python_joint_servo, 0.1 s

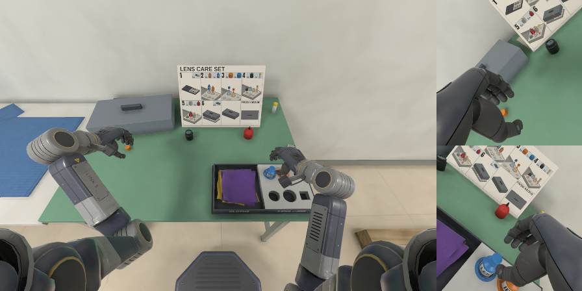R joints 22 -3 -3 119 28 -71 -27, 449 -218 949, 25 13 -96, 95 18 27, 37, tips 15 21 125, 21 73 125, 4 73 125, -13 74 122, -27 75 109. L joints 17 24 18 108 -157 97 144, 484 339 1003, 14 -2 -99, -98 17 -14, 40, tips 15 -19 124, 21 -74 125, 4 -74 125, -12 -75 122, -28 -77 109. Torso joints 644. Base. Head 0 52. Camera 108 0 1498, 62 0 -78, 0 -100 0
right.servo_j([0.376, -0.058, -0.049, 2.085, 0.496, -1.238, -0.468])
right.gripper.move(0.037)
right.move_thumb(0.015, 0.021, 0.125)
right.move_index(0.021, 0.073, 0.125)
right.move_middle(0.004, 0.073, 0.125)
right.move_ring(-0.013, 0.074, 0.122)
right.move_little(-0.027, 0.075, 0.109)
left.servo_j([0.305, 0.426, 0.312, 1.879, -2.733, 1.685, 2.514])
left.gripper.move(0.040)
left.move_thumb(0.015, -0.019, 0.124)
left.move_index(0.021, -0.074, 0.125)
left.move_middle(0.004, -0.074, 0.125)
left.move_ring(-0.012, -0.075, 0.122)
left.move_little(-0.028, -0.077, 0.109)
torso.move(0.644)
base.move(0.000, 0.000, 0.000)
head.move(0.000, 0.900)

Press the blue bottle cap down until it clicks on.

right.servo_j([0.388, -0.081, -0.035, 2.083, 0.544, -1.205, -0.505])
right.gripper.move(0.038)
left.gripper.move(0.039)
left.move_thumb(0.015, -0.020, 0.124)
left.move_ring(-0.012, -0.076, 0.122)
left.move_little(-0.028, -0.078, 0.109)
head.move(0.002, 0.898)
